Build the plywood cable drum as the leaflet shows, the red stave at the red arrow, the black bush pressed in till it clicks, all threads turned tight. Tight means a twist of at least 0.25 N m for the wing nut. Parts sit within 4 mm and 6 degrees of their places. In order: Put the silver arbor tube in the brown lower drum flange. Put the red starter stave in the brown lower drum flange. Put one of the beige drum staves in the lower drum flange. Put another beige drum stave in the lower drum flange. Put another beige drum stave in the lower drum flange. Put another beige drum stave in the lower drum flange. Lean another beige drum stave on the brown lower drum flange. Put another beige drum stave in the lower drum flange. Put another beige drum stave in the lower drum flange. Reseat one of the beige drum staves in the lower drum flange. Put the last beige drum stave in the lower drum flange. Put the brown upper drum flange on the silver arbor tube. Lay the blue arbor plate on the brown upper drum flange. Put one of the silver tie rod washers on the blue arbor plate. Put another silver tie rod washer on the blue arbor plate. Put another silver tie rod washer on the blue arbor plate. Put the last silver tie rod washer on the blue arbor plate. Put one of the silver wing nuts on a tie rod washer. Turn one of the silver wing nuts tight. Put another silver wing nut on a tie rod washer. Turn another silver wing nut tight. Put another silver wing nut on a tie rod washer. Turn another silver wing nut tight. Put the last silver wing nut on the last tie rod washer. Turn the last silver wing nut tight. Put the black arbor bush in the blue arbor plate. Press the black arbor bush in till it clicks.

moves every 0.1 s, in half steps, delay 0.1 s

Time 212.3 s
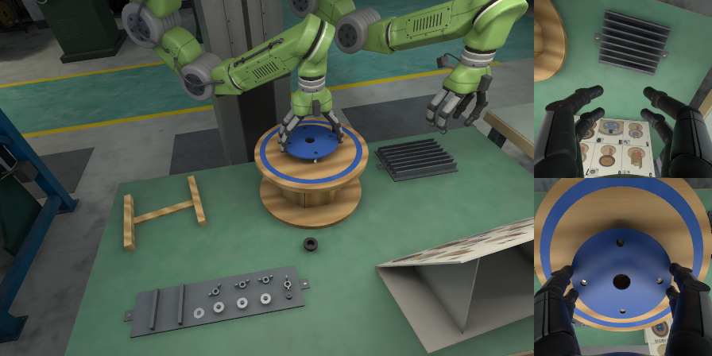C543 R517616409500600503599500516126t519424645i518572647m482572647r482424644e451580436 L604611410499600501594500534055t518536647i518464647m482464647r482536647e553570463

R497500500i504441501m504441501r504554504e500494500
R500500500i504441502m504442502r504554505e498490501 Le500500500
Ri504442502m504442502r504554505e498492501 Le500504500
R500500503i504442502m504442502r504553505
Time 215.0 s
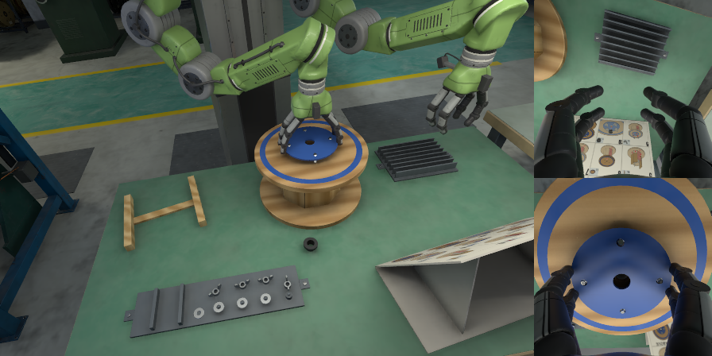C543 R517618409500600503599500515126t519424645i518572647m482572647r482424645e450580436 L604611410499600501594501534055t518536647i518464647m482464647r482536647e553570463

R499510498i505442502m505442502r504553505
R499512498i505442502m505442502r504553505
R499506498i505442502m505442502r504553505
R499502498i505442501m505442501r505553504
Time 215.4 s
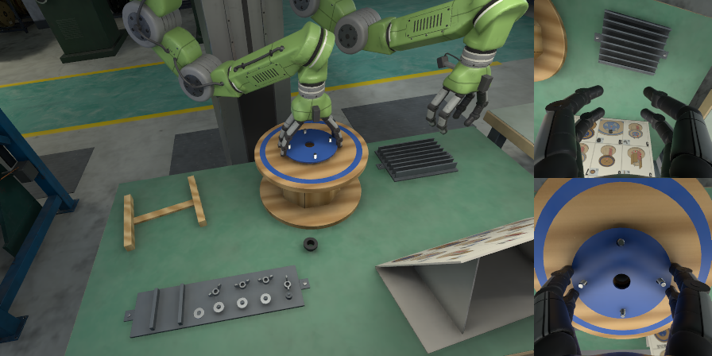C543 R517621409500600503599500515126t519424645i518572647m482572647r482424645e450582436 L604611411499600501594501534055t518536647i518464647m482464647r482536647e553570463

Rt496543505i505442501m505442501r505553504
Ri505442502m505442502r505553505
Ri505442502m505442502r505553505
R499500498t498522506i502471506m502471506r502526507
Rt501500500i500500501m500500501r500501500
Rt500499500i500501500m500501500r500499500
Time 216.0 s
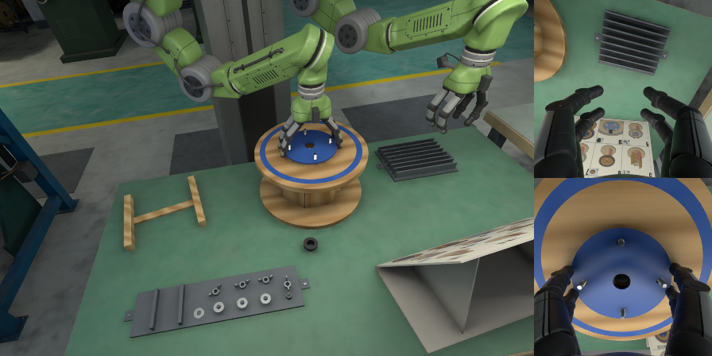C543 R517621409500600503599499515126t519424645i518573647m482572647r482424644e450582436 L604611411499600501594501534055t518536647i518464647m482464647r482536647e553570463

Rt500499500i500501500m500501500r500499500
Rt499498500i500501499m500501499r500498500
Rt500497500i500502499m500503499r500497500
Rt500496498i500506497m500507497r500496498
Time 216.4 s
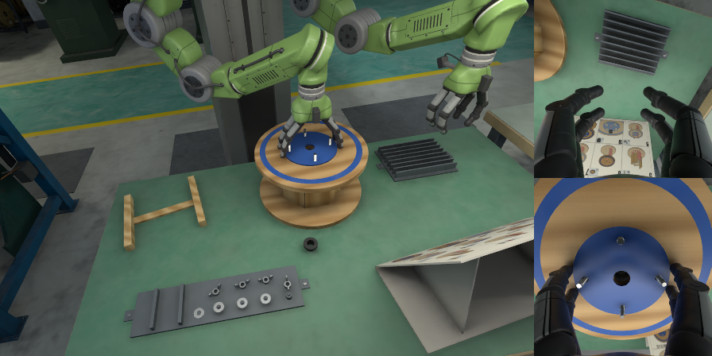C543 R517621409500600503599499516126t519421645i518575646m482575646r482421644e450582436 L604612410499600501594501534055t518536647i518464647m482464647r482536647e553570463

Rt500499498i500505497m500507496r500499499
Rt499501499i500503498m500504497
Rm500500499r500501500
Rm500499501
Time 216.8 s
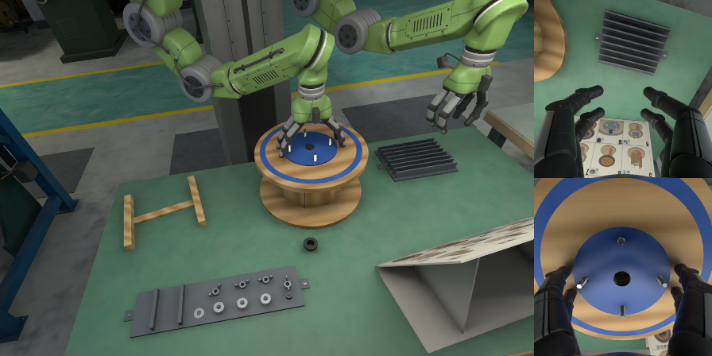C543 R517621409500600503599500516126t518420643i518579643m482580643r482421643e450582436 L604611410499600501594501534055t518536647i518464647m482464647r482536647e553570463

hold
R498494501m500499501
R498482501
R497474502
R497472502
R498480501
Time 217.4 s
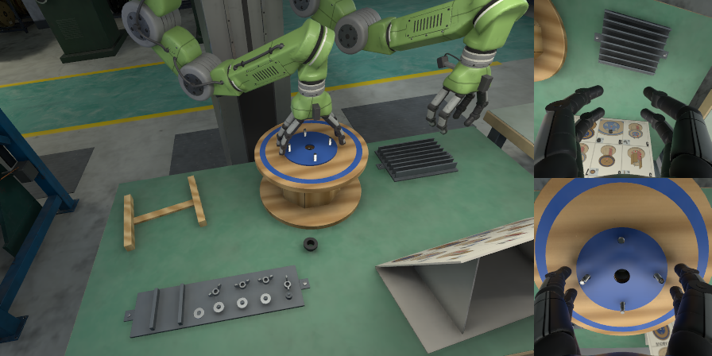C543 R517617409500600503599500516126t518421643i518579643m482579644r482421643e450579436 L604611410499600501594501534055t518536647i518464647m482464647r482536647e553570463

Re498480501 Le500502500
hold
hold
hold
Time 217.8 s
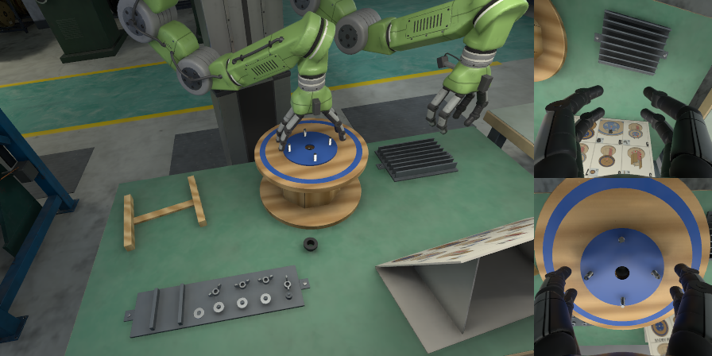C543 R517616409500600503599500516126t518421643i518579643m482579644r482421643e450577436 L604612410499600501594500534055t518536647i518464647m482464647r482536647e553570463

Rt500501501i500499501r500501501
Rt500502501i500498501m500498501r500502501
Rt500504502i500497502m500497502r500504502
Rt500504502i500496502m500496502r500504502
Ri500496502m500496502r500504502
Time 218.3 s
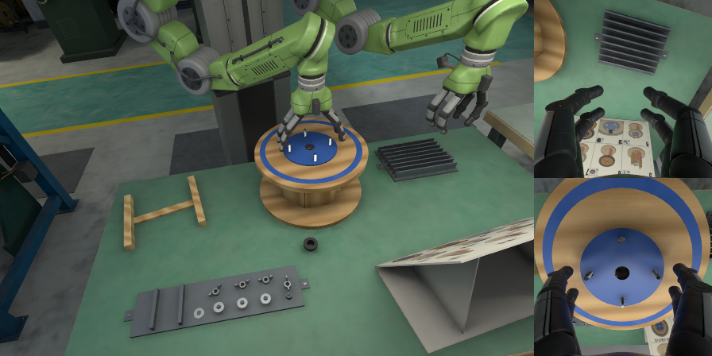C543 R517616409500600503599500516126t518424645i518577645m482577645r482424645e450577436 L604611410499600501594500534055t518536647i518464647m482464647r482536647e553570463

Rt500502501
Rr500501501
hold
hold
R486490495500498500500t500506500i500494500m500494500r500507500 L514498515
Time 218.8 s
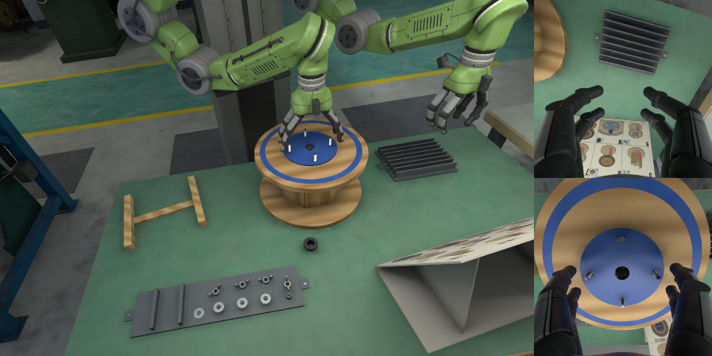C543 R517616409500600503599500516126t518426646i518574646m482574646r482426646e450577436 L604611410499600501594500534055t518536647i518464647m482464647r482536647e553570463

R473482488500496500500t500511500i500488500m500488500r500512500 L531500527
R463480471500496500500t500512500i500488500m500488500r500512500 L537500532
R454482452t500509500i500488500m500489500r500511500 L534500532
R450488430500502500500t500506500i500488500m500489500r500511500 L523498520
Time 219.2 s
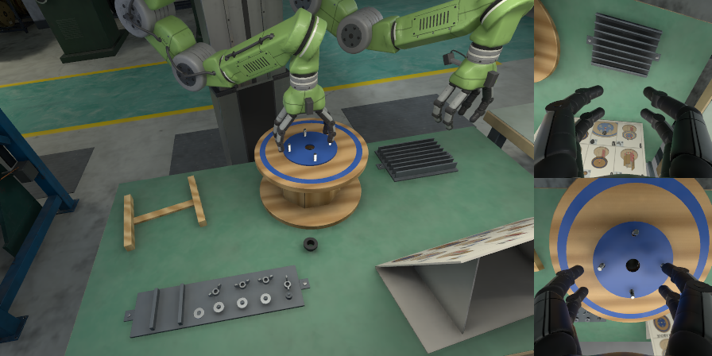C543 R510612403500600503598499518104t518440647i518560647m482560647r482440647e447573438 L612612416499600501594501534055t518536647i518464647m482464647r482536647e556570464

R448496414498506501500t500505500i500488500m500489500r500511500 L510498510
R448506404498510501500t500505500i500488500m500489500r500511500
R451512402498512501500t500507500i500488495m500489497r500512497
R452520401497512502500t500508500i500488490m500488492r500512492
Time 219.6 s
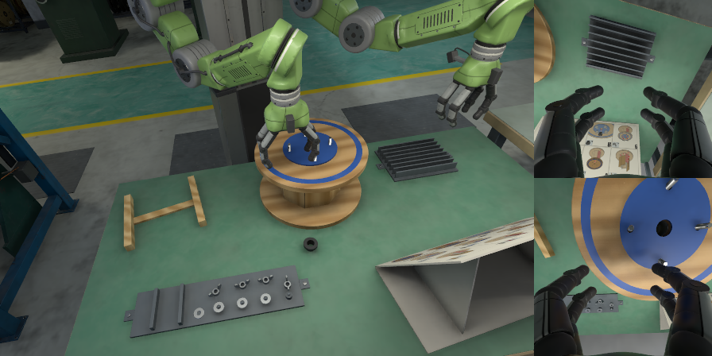C543 R500613384501600504599499512082t518447647i518544646m482546646r482454646e450572436 L613612417499600501594501534055t518536647i518464647m482464647r482536647e556570464

R454524399496512501500t500509500i500487485m500487487r500512486
R455528401496512501500t500509497i500489489m500488487r500511487
R454532402496512501500t500509493i500489494m500489492r500510492
R455536404496512501500t500509489i500490498m500490496r500511497
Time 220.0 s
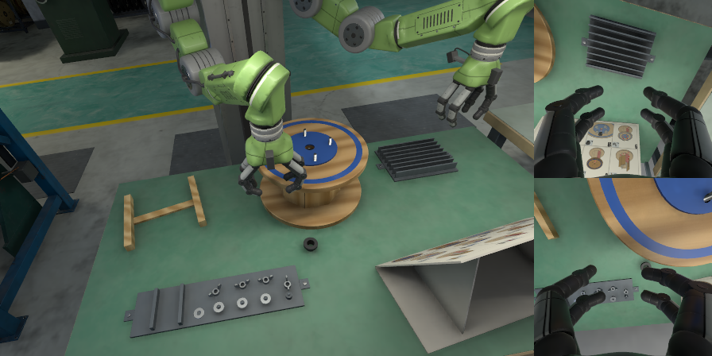C543 R490619363500600503600500503054t518459644i518529631m482530632r482470632e454575427 L613612417499600501594501534055t518536647i518464647m482464647r482536647e556570464

R453540405497512500500t500512487i500494499m500494499r500506499
R448542409497512500500t500510491i500495500m500494500r500506500
R443544415496512501500t500508495m500496500
R440546417496512501500t500506499r500503500
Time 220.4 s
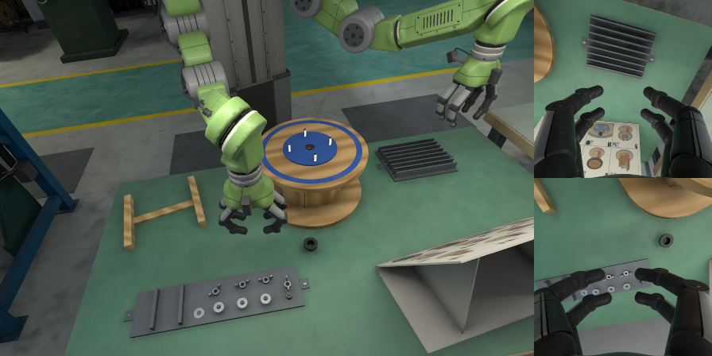C543 R480628344501600502600500495034t518472631i518522631m482522631r482478631e456578415 L613612417499600501594500534055t518536647i518464647m482464647r482536647e556570464

R438548419496514501500t500505500
R440548420496514501500t500504500
R441550422496512501500t500505499i500496498m500496498r500504498
R446550428496512501500t500502500i500500499m500500499r500500499
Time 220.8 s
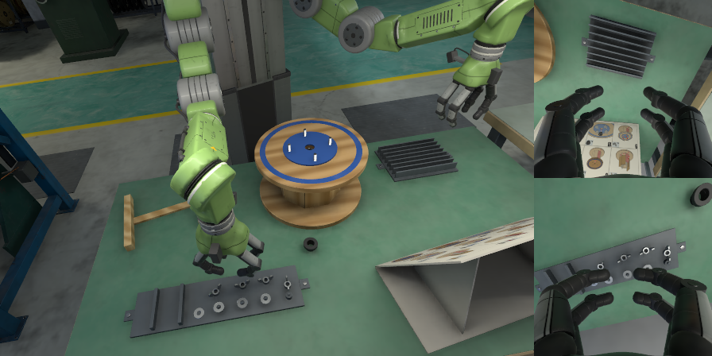C543 R467638327500600502599500486026t518478631i518520631m482520630r482480630e454579402 L613612417499600501594500534055t518536647i518464647m482464647r482536647e556570464

R451550439496510501500t500501500i500501500m500501500r500499500
R463548455497508500500
R476548468497506500500
R488542484
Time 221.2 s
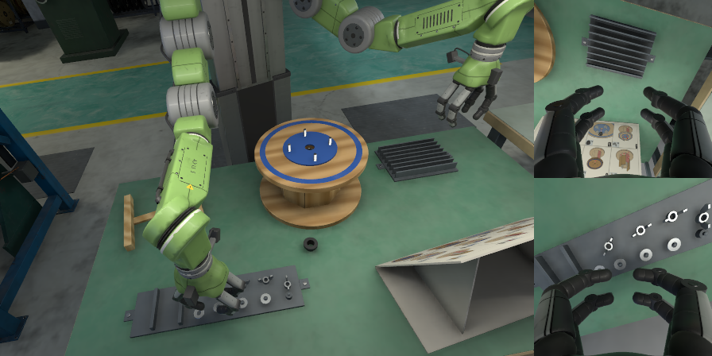C543 R459649316500600501598500480026t518479631i518521630m482521630r482479630e452578392 L613612417499600501594500534055t518536647i518464647m482464647r482536647e556570464

R496532495
R500518500
R501510502
hold
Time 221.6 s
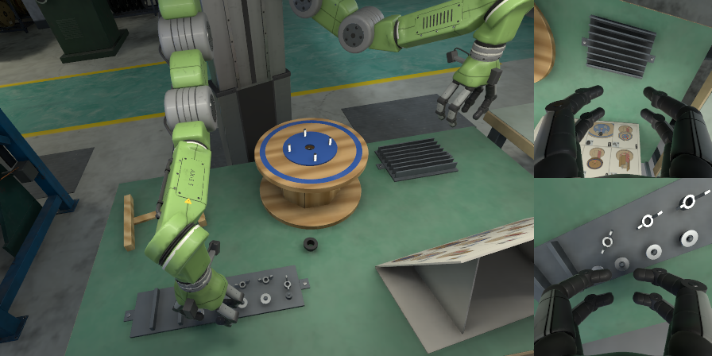C543 R458654315500600500598500479026t518479631i518521631m482521630r482479630e452579391 L613612417499600501594500534055t518536647i518464647m482464647r482536647e556570464

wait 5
R500498503
hold
R501498502
hold
R500498503
hold
R500500503e500516500
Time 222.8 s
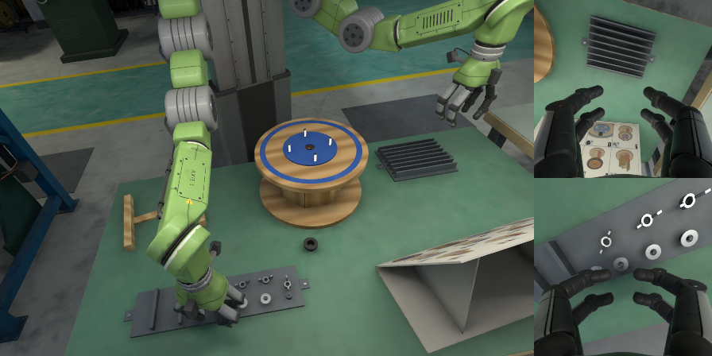C543 R458654316500600500598500479026t518479631i518521631m482521630r482479630e452579392 L613612417499600501594500534055t518536647i518464647m482464647r482536647e556570464

R498512504e500518500
R498526507e500512500
R498530504
R498528504
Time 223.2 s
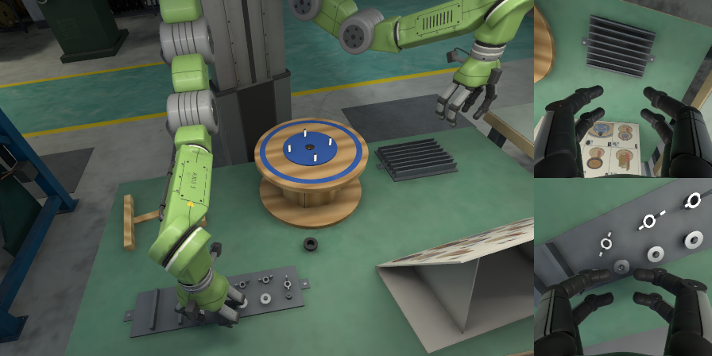C543 R458658316500600500598500479026t518479631i518521631m482521630r482479630e452581392 L613611417499600501594500534055t518536647i518464647m482464647r482536647e556570464

R500514503
hold
hold
Rt500503500i500497500m500498500r500503500
